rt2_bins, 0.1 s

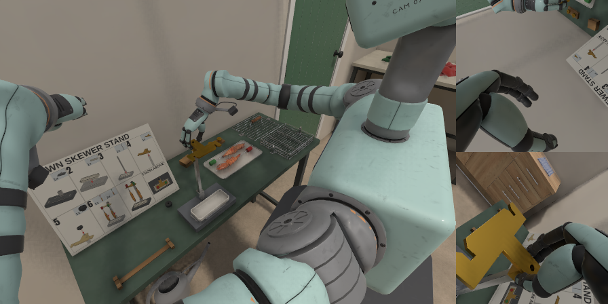R 460 -15 294, 12 3 -99, 23 97 6, 15, tips 12 26 104, 19 53 105, 5 53 105. L 502 284 519, 86 6 -50, -7 100 0, 49, tips 12 -8 104, 20 -70 105, 6 -70 105. Base. Camera 38 400 727, 44 -64 -63, -83 -56 -2

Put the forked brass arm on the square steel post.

0 128 128 126 128 128 128 254 128 128 128 128 128 128 128 128 128 128 128 128 128 128 128 99 128 128 128 128 128 128 128 128 128 128 128 128
